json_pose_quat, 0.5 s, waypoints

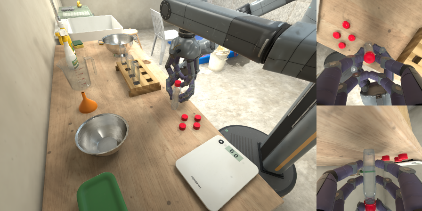R 562 308 57, 4 88 -47, -100 5 0, 25, tips 22 -22 175, 22 22 175, -22 22 175, -22 -22 175. L 555 290 135, 0 0 -100, 95 -31 0, 21, tips 22 20 175, 22 -20 176, -22 -7 170, -22 7 170. Camera 454 852 490, 25 -70 -67, -94 -35 2
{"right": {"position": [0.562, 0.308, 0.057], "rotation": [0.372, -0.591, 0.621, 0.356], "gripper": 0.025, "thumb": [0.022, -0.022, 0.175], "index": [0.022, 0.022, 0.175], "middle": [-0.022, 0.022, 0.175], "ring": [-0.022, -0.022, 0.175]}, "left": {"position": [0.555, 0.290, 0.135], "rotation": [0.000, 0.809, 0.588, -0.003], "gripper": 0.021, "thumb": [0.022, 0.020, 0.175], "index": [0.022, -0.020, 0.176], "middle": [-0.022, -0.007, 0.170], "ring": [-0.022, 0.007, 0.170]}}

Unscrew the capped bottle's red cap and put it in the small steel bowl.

{"right": {"position": [0.562, 0.307, 0.056], "gripper": 0.010, "thumb": [0.022, -0.005, 0.168], "index": [0.022, 0.000, 0.166], "middle": [-0.022, 0.000, 0.166], "ring": [-0.022, 0.002, 0.164]}, "left": {"position": [0.576, 0.294, 0.136], "rotation": [-0.001, 0.448, 0.894, 0.000], "gripper": 0.006, "thumb": [0.022, -0.003, 0.165], "index": [0.022, 0.015, 0.160], "middle": [-0.022, 0.012, 0.162], "ring": [-0.022, -0.011, 0.161]}}
